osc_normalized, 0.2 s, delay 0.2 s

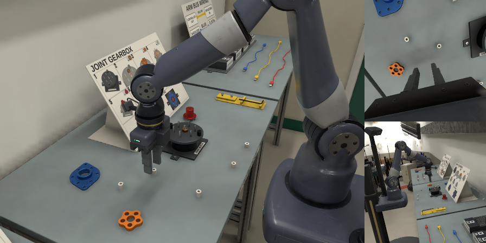R 457 171 88, 1 0 -100, -4 -100 0, 33. Base. Camera 129 710 584, 36 -78 -51, -91 -41 0

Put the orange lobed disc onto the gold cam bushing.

[-0.010, 0.245, -0.082, 0.010, -0.002, 0.081, 0.40, 0.000, 0.000, 0.000]
